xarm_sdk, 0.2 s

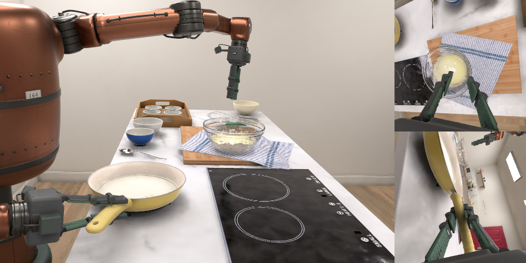R 524 71 70, 28 95 -13, -3 15 99, 22. L 296 807 216, 8 -23 -97, -31 92 -24, 44. Camera 1104 -350 450, -62 73 -27, 75 66 4
right.set_servo_cartesian([523.7, 71.5, 69.8, 97.6, 4.2, 164.2])
right.set_gripper_position(134)
left.set_servo_cartesian([296.4, 807.3, 215.5, -166.0, 0.0, -161.1])
left.set_gripper_position(270)

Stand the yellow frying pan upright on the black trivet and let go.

right.set_servo_cartesian([522.7, 71.4, 66.2, 97.6, 4.2, 164.2])
right.set_gripper_position(277)
left.set_servo_cartesian([296.0, 807.2, 215.7, -166.0, 0.0, -161.1])
